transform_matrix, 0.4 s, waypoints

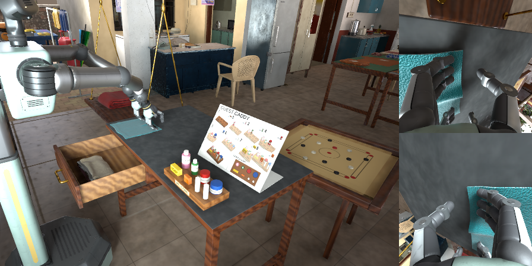R 712 49 833, 47 -2 -88, -88 0 -47, 44, tips 0 -32 145, 23 30 146, 0 30 146, -23 30 147. L 711 219 833, 47 0 -88, 88 0 47, 45, tips 0 32 145, 23 -30 147, 0 -30 147, -23 -30 147. Base. Camera -61 -1347 1565, 56 70 -45, 79 -61 4
right matrix: -0.008 -0.882 0.472 0.712 -1.000 0.001 -0.015 0.049 0.013 -0.472 -0.882 0.833; gripper: 0.044; thumb: 0.000 -0.032 0.145; index: 0.023 0.030 0.146; middle: 0.000 0.030 0.146; ring: -0.023 0.030 0.147
left matrix: -0.001 0.881 0.474 0.711 1.000 0.003 -0.002 0.219 -0.003 0.474 -0.881 0.833; gripper: 0.045; thumb: 0.000 0.032 0.145; index: 0.023 -0.030 0.147; middle: 0.000 -0.030 0.147; ring: -0.023 -0.030 0.147
base: 0.000 0.000 0.000

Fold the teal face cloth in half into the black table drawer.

right matrix: -0.008 -0.881 0.472 0.713 -1.000 -0.002 -0.021 0.042 0.020 -0.473 -0.881 0.830; gripper: 0.045; index: 0.023 0.031 0.146; middle: 0.000 0.032 0.147; ring: -0.023 0.032 0.147
left matrix: -0.002 0.880 0.474 0.712 1.000 0.000 0.004 0.226 0.003 0.474 -0.880 0.831; gripper: 0.046; thumb: 0.000 0.032 0.144; index: 0.023 -0.032 0.148; middle: 0.000 -0.032 0.147; ring: -0.023 -0.032 0.147
